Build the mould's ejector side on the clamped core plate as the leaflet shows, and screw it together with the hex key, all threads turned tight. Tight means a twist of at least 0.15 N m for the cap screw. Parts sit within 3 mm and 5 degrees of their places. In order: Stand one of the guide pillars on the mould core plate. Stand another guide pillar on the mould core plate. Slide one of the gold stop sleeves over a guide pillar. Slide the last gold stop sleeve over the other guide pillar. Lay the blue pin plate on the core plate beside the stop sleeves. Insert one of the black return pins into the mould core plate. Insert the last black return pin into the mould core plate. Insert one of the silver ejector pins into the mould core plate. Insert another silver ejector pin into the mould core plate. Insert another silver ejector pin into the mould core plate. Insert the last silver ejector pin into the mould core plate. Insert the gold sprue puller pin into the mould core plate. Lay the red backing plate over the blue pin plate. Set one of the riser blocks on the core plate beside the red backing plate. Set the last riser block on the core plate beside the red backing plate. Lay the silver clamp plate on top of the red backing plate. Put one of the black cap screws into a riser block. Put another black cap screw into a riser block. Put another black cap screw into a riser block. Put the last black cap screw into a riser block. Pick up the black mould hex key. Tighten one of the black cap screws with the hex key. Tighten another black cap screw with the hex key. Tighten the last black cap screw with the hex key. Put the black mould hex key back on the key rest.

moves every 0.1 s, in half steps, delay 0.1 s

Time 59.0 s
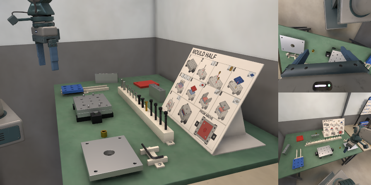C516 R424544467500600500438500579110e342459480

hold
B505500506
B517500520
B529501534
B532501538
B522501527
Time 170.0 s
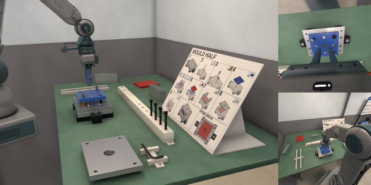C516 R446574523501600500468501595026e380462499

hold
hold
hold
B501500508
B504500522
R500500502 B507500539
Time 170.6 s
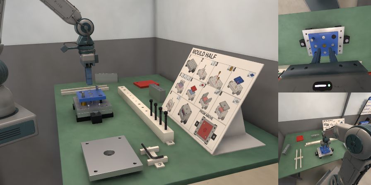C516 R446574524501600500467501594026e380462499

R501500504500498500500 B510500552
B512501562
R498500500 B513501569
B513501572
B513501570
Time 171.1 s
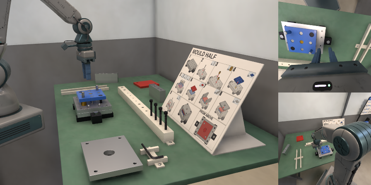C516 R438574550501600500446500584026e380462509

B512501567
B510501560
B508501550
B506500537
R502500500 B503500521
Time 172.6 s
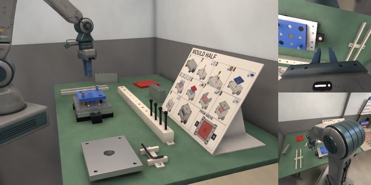C516 R439574558501600500444501583026e382462517

hold
hold
hold
hold
R508488510500500500507
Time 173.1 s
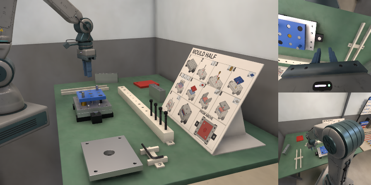C516 R438574559501600500443501582026e382462518

R521480522502502498521
R541490546503504495500
R560506567505506493517
R573520582506506490500
R576524584506506489517
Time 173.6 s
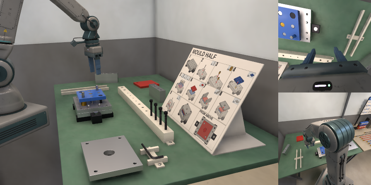C516 R448572570505600502446501584064e388464521

R576526586506506489500
R578526587506506489517
R578528587508508488500
R576526586508508488513
R578526585508506488500
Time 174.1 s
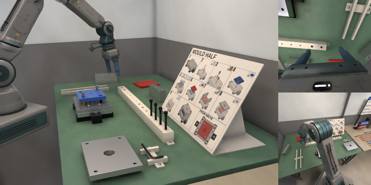C516 R468579592514599506451501587109e404474535

R578526587506506489500
R578526587506506489500
R578524585508506488500
R578524585508506488500
R578526583508506488500e545584554
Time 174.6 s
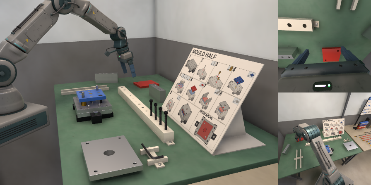C516 R488585613524597510456501590110e416490551

R573530582506506490500
R565532572506506490500
R544534550505504493500
R522534526503502495500
R510522508
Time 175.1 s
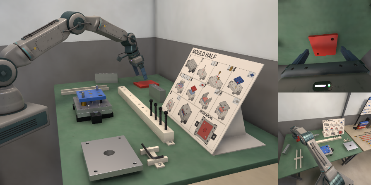C516 R503593630530594513461500592110e425512563

hold
hold
hold
hold
R513512503495502497500
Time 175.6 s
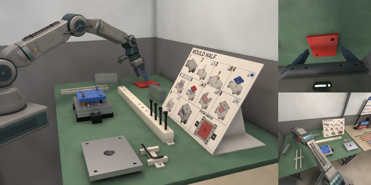C516 R504596631531594513461500592110e426514564

R524524507493502495500
R524532509493502497500
R520526506495502497500
R510516500
R505510497
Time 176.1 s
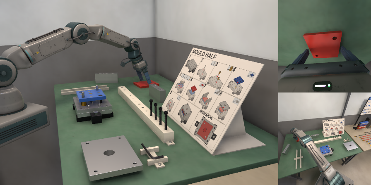C516 R509601632534594508463505593110e428524568

R505504493500498502500
R503502493502498502500
R503502495505498503500
R503504495507498503500
R505504495
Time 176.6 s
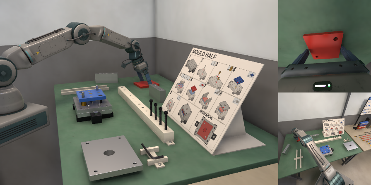C516 R509602632532594511461503592110e429524567

R503508495504498501500
R503510495
R501510496
R502508498
hold
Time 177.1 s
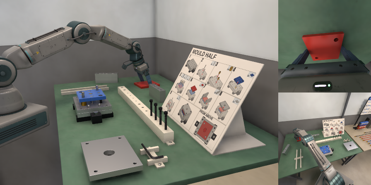C516 R510603631532594514460500592110e430523565

hold
R500504500498500500490
R500504500498500500490
R500504500500500500490
hold
R502494500
R502476500
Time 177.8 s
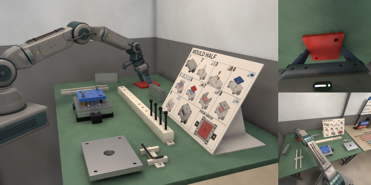C516 R510604630532594514460500592110e430523565

R502446500
R498414502
R498398502
R498396502
R500412500
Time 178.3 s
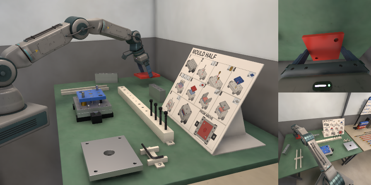C516 R510587630531594514460500592110e429518564

R500434500
R500462500
R500480500
hold
hold
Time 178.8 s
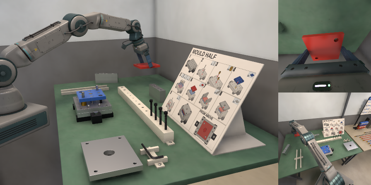C516 R510575630531594514460500592110e427514563

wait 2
R499496496
R500496490500498500500
R502494483500494500500
R503494475500490500500
R503494467500486500500
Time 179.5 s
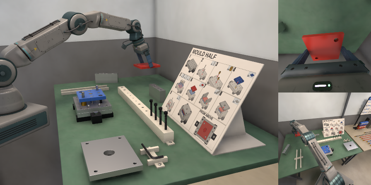C516 R511575628531594515457500590110e427512561

R503492456500484500500
R502492444500480500500e498454455
R499490431500474500500e497446447
R497488419500470500500e495442438
R491488410500466500500e493442432
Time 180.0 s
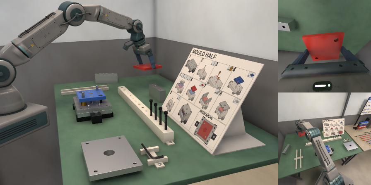C516 R511574615528594520441500581110e428502551

R485490403500464500500e489444429
R478488398500462500500e484444428
R471488396500462500500e482448426
R465488395500460500500e478452429
R457492395498460500500e473456432
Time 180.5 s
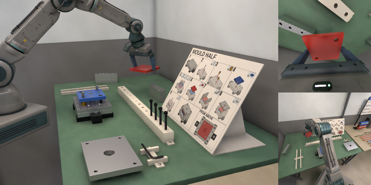C516 R505572589520594528418500557110e424487532

R450490394498460500500e466456438
R440492396500460500500e461458443
R435494398500460500500e456460448
R427496401500460500500e453462455
R422496405498460500500e451464462
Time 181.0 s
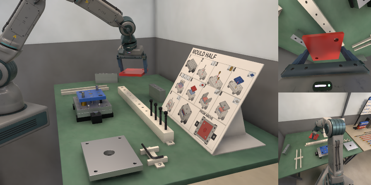C516 R491571563509594533403500524110e415476516

R415498410498462502500e446466467
R410500415498464502500e443470474
R409502422500466500500e442472478
R407502428500468500500e443474484
R409502438500470502500e444478488
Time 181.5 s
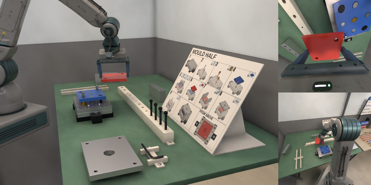C516 R468571541498594534400501492110e400467508

R413504447498472502500
R421506456498476502500
R434504467500480500500
R450502476500486500500
R466502485500490500500
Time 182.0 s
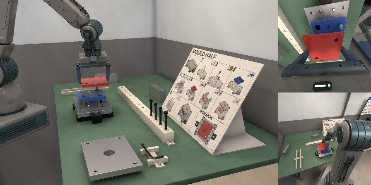C516 R448573530491594533404501471110e387463506

R482500492
hold
hold
R500498500
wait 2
R500498498500500502500
hold
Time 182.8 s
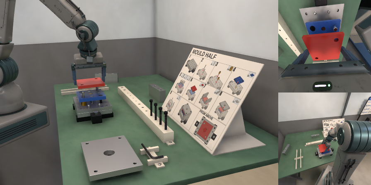C516 R445573528489594532405500468110e384462506

hold
R498498500
hold
R500498500
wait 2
R502502489500498500500
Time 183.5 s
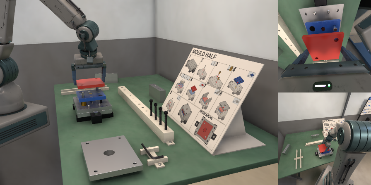C516 R445574528489594532405500468110e385462506

R506508480
R507512476
R506510480
R502510489
R501508496
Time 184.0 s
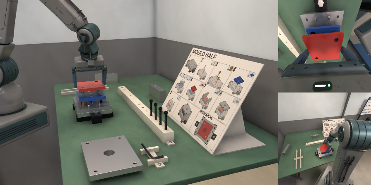C516 R446576524488594532406500467110e387463504

R500508500
R500506500
hold
hold
hold
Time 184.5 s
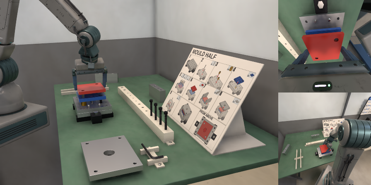C516 R446578524488594532406500467110e389463504

R500510500
R498522498
R500522500
R500514500
hold
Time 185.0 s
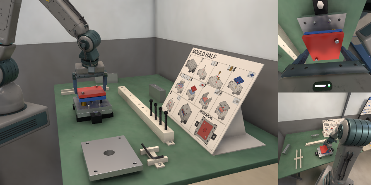C516 R446582524488594532406500467110e392464504

hold
hold
R500502500500500500510
hold
R500498500
R500490500
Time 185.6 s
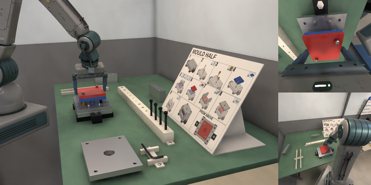C516 R446583524488594532406500467110e392464504

R500482500
R500478500
R500484500
R500492500
hold
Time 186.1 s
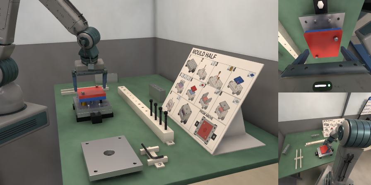C516 R446579524489594532406500467110e390463504

hold
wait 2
R505486503
R514474509498500498487
R540472524495500497500
R564482539493500497488
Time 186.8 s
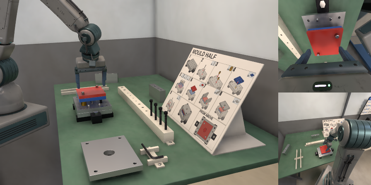C516 R448576525489594531406500467097e389463505

R584494549489500498500
R589502552489498496487
R592504554489498494500
R592506554489500494487
R594506555489500494500
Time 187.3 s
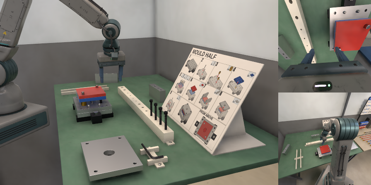C516 R470574537492597522406499466059e402468509

R594506555489500494491
R594504553489500494500
R592504554489500494500
R592504554489500494500
R592506554489500494500
